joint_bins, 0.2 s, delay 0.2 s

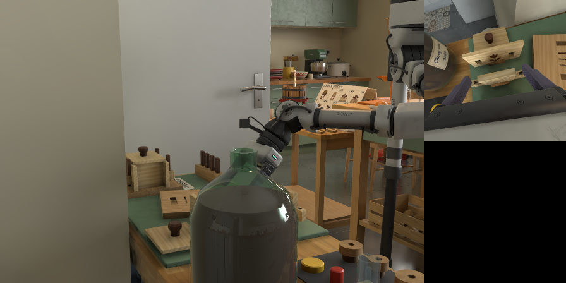R joints -61 74 99 117 147 66 -64, 813 -1 121, 69 -2 -73, -3 -100 0, 110. Torso joints 647. Base. Camera 1323 931 432, -43 -89 -18, -90 43 -1

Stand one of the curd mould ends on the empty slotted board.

129 125 130 124 132 125 128 255 128 128 128 128
